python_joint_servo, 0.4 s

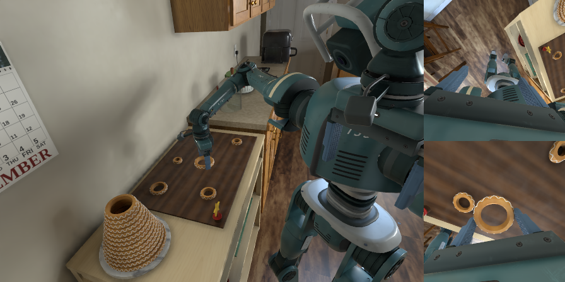R joints 77 103 -97 122 -98 72 27, 273 -455 113, -1 0 -100, -11 -99 0, 82. L joints 152 45 -99 120 -35 99 -104, 245 154 470, 0 0 -100, 0 -100 0, 110. Torso joints 497. Base. Camera 552 310 715, -33 -78 -53, -90 43 -7
right.servo_j([1.337, 1.790, -1.697, 2.129, -1.716, 1.252, 0.468])
right.gripper.move(0.082)
left.servo_j([2.650, 0.794, -1.729, 2.100, -0.610, 1.728, -1.814])
left.gripper.move(0.110)
torso.move(0.497)
base.move(0.000, 0.000, 0.000)

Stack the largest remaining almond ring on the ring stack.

right.servo_j([1.393, 1.506, -1.560, 2.004, -1.647, 1.430, 0.613])
right.gripper.move(0.079)
